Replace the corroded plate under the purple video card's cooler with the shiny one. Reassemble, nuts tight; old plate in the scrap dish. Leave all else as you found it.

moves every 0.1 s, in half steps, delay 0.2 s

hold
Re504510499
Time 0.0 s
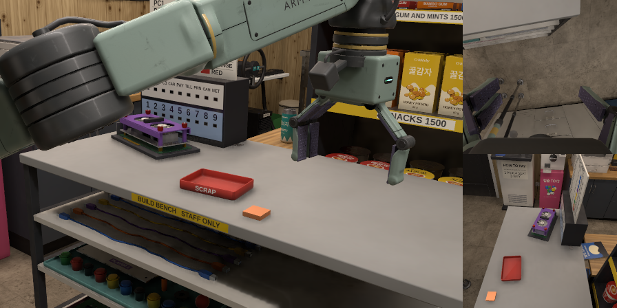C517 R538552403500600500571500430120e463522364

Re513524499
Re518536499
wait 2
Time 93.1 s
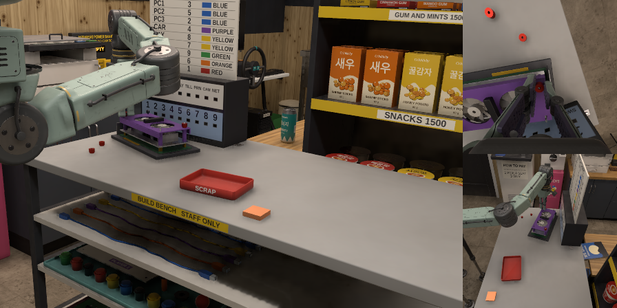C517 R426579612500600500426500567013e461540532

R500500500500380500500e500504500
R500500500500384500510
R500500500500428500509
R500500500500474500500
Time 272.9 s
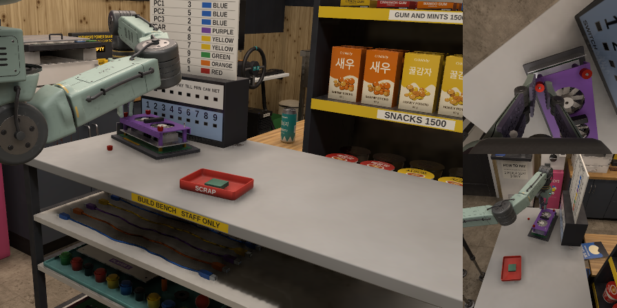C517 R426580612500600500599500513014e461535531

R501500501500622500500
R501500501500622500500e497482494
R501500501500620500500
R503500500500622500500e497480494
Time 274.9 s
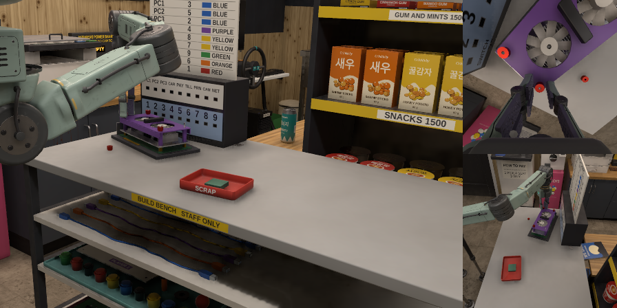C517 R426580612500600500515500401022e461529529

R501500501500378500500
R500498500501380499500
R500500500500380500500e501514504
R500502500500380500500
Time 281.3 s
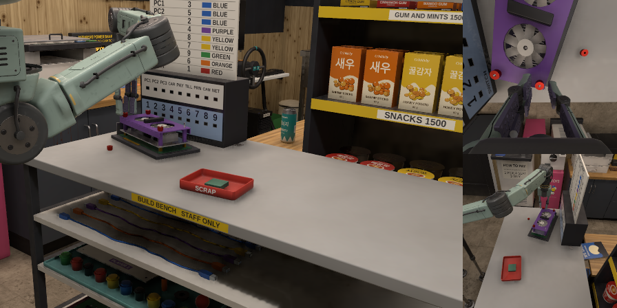C517 R426576612500600501457500410028e459524528

R488484437500398500500e537498463
R487498427500398500500e545504455
R487502425500398500500e544512459
R488510432499400501500e539520466
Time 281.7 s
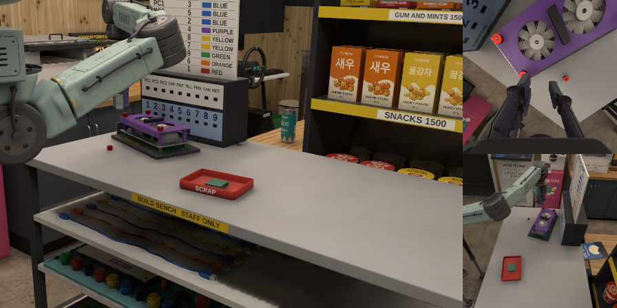C517 R424572598501600501540501408031e466524521

R489520442497400500500e535532476
R492534453497398500500e527536485
R494548467497398500500e523548495
R496562481500398500500e518556502
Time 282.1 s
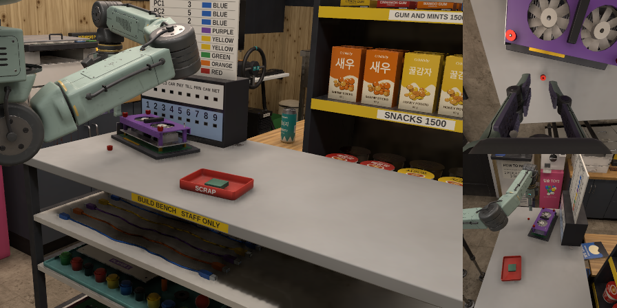C517 R422576587500600501587500452031e474529515

R496572493500398500500e515558505
R499560499500420500500e510546505
R500530500499460501500e503520503
Re500502500
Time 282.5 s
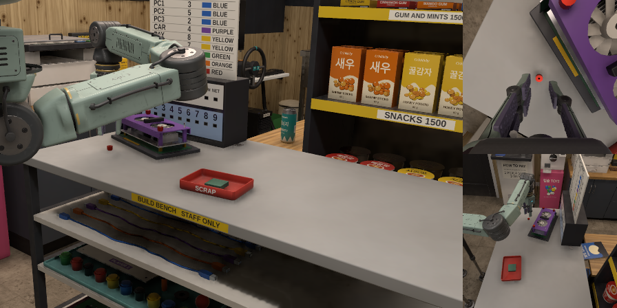C517 R421589585500600501598500519031e477541515

hold
R500500500
R500510500
R499526499
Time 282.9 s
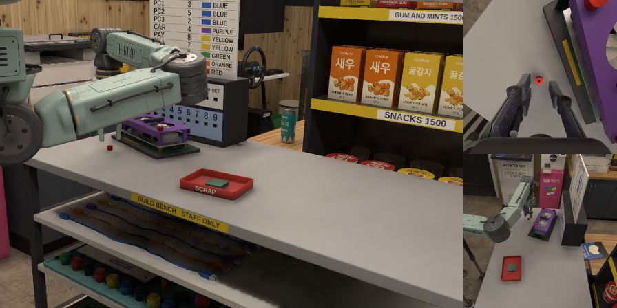C517 R421590585499600500597501523031e477541515

R499532499
R500530500
R500520500501500499477
R500512500
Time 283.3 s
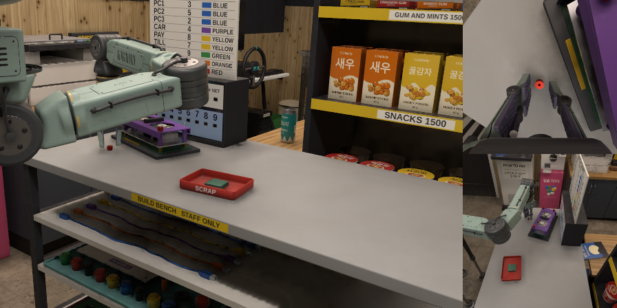C517 R421596585499600500597501523031e478544515

R500504500
hold
hold
hold
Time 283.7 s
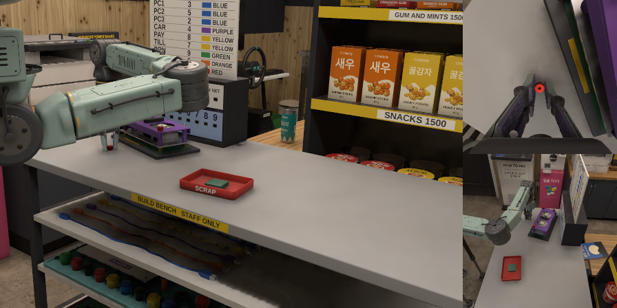C517 R421597585500600501597500523014e478545515

hold
R500456500500456500500
R500412500500410500500e490472507
R503394500499390499500e487448501
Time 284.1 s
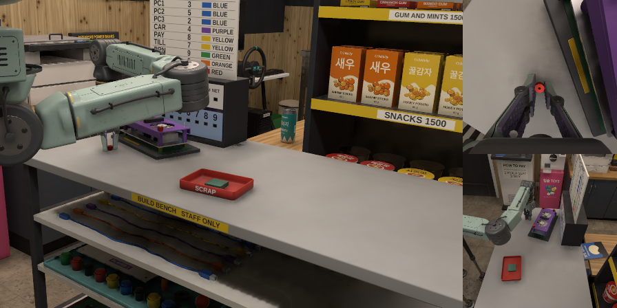C517 R421594585500600501594500534014e478544515

R508402500499388499500e486440497
R527424500500392500500e493446484
R550444500500390500500e505466476
R575468504500390500500e516498474
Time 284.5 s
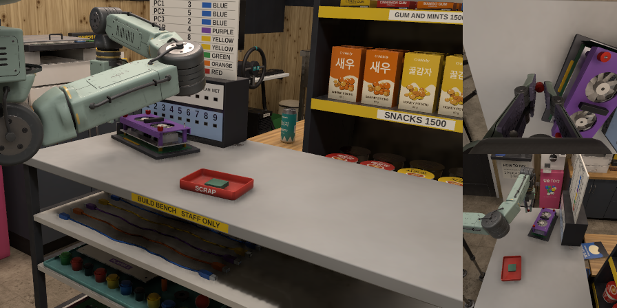C517 R424574585500600500540500592014e476533514

R595486505500388500500e525522471
R603500502500392500500e526532473
R607500504501390499500e523530475
R605502504501392499500e519526477
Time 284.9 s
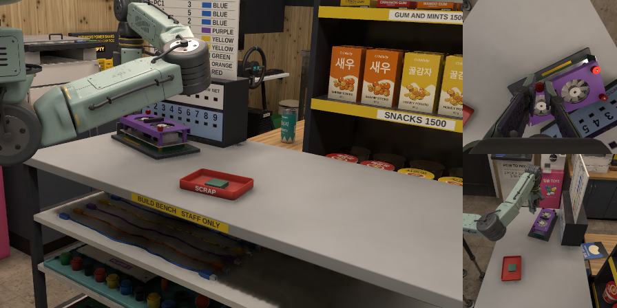C517 R445569585499600500452500587014e480536508

R600502502500394497500e515520481
R600506502500390497500e513520482
R592512502501394499500e512516483
R559510502501430499500
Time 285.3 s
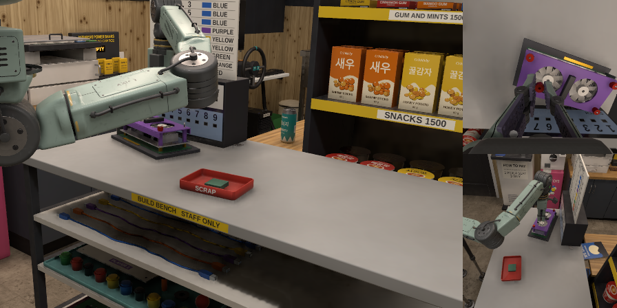C517 R464570586499600500407500537014e484541504

R521504502
hold
hold
R499516501500490500500e502496493
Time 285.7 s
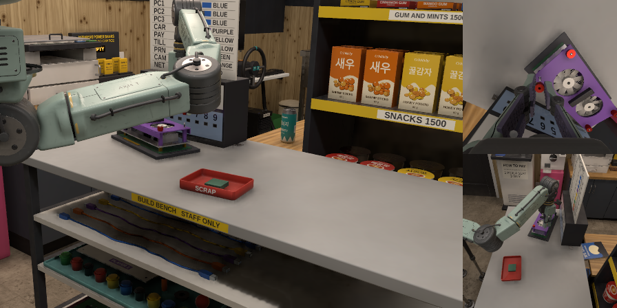C517 R471571586500600500400500507014e485542502

R499530501500482500500e503492489
R500528500500486500500e503490489
R500518500e502486490
R500512500e502490490
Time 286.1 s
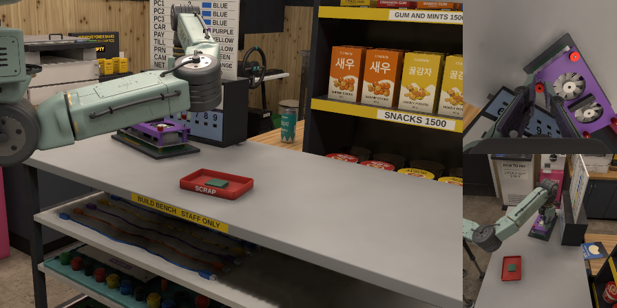C517 R471576586500600500400500498014e485540501

R499510499e500488494
R500512500
R500512500
R500510500
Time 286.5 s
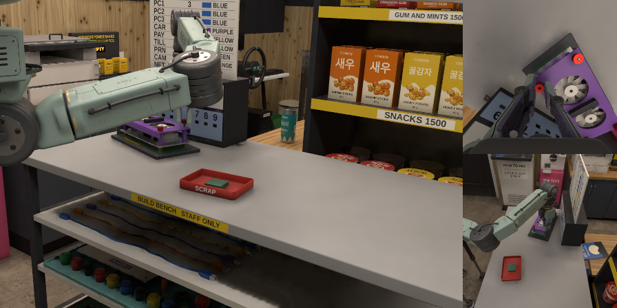C517 R471578586500600500400500498014e485538499

R500508500
hold
hold
R500504500500550500500e500494497
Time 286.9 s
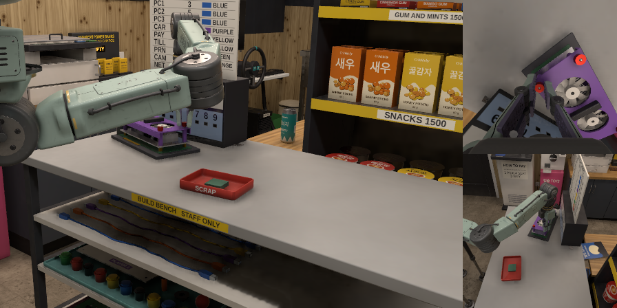C517 R471579586500600500400500498014e485539499

R500504500500600500500
R500504500500620500500e497486497
R500504500499624501500
R500504500499622501500e496482498
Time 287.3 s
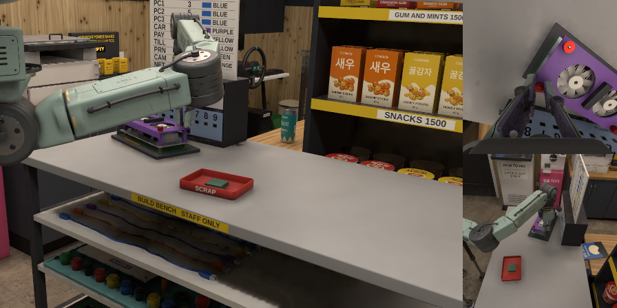C517 R471579586500600500415500553014e485537499

R499504501500622500500
R500504500500626500500e497482494
R500504500500622500500e496478496
R500504500499622501500
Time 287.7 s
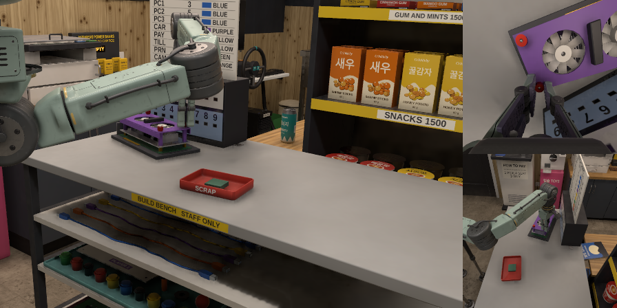C517 R471579586500600500488500599014e484534498

R500504500499622501500e493478498
R500504500500624500500
R500504500500624500500e493476496
R500504500500622500500
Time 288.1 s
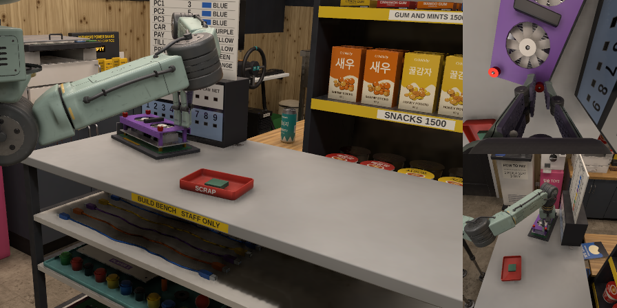C517 R472579586500600500571500571014e483529497

R500504500500620500500e499496499
R500504500501624501500
R500504500501622501500
R499504501499624501500e501504501
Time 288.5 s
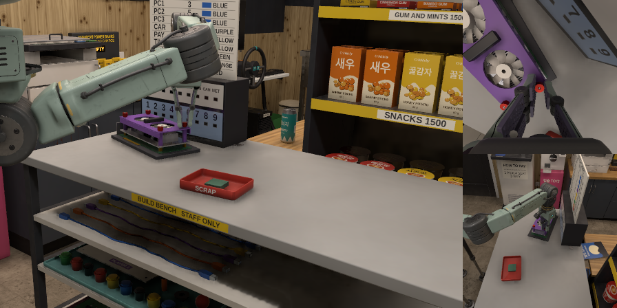C517 R472579586500600500599500490014e482527496

R499504501499624501500
R499502501500622500500
R500502500500620500500e501504499
R500502500500620500500
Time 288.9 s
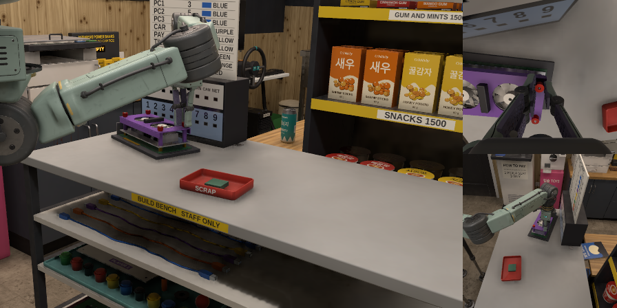C517 R472579586500600500543500410014e482526496

R500502500500622500500e503508500
R499502501500622500500
R499502501500624500500
R499502501500624500500e492478497
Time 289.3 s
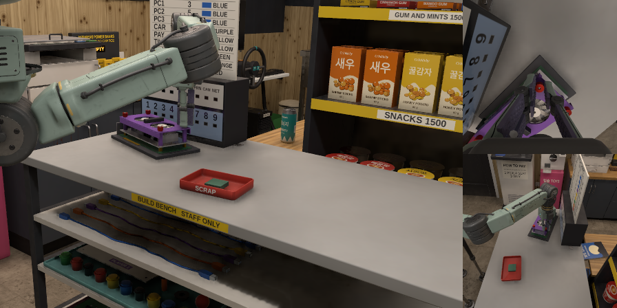C517 R471579586500600500456500410014e482527497

R500502500500612500510
R500502500500574500508
hold
hold
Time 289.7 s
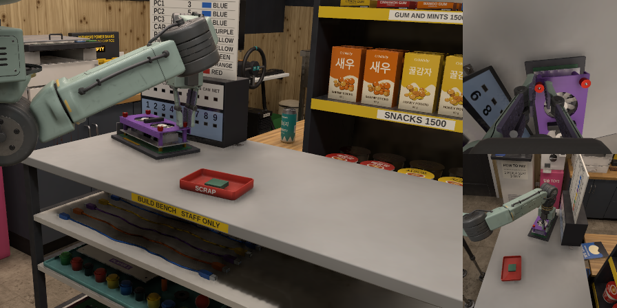C517 R471580586500600500410500456022e481523496

R500500500500492500500
R500500500500450500500e503506500
R500500500500404500500
R500500500500384500500e510526502
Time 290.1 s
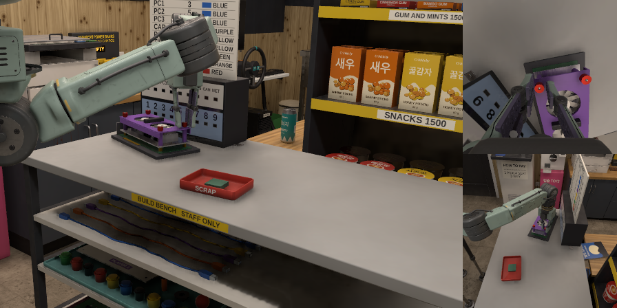C517 R471580586500600500418500443022e481524496

R501500501500378500500
R501500501501376499500e507522502
R500500500500378500500
R500500500500376500500e506520503
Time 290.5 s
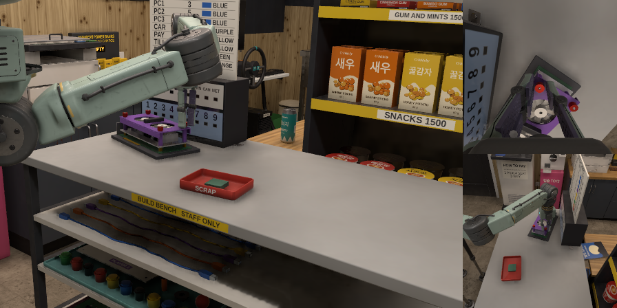C517 R472580586500600500491500400022e483529497

R501500501500380500500
R500500500500380500500e504518504
R500502500500378500500
R500500500500376500500e503516506
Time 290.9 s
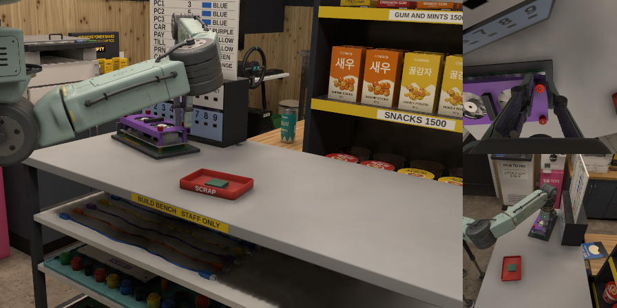C517 R472580586500600500580500440022e484534498

R499500501500378500500
R501500501501378499500e503514503
R500500500501378499500
R500500500500378500500e500506503
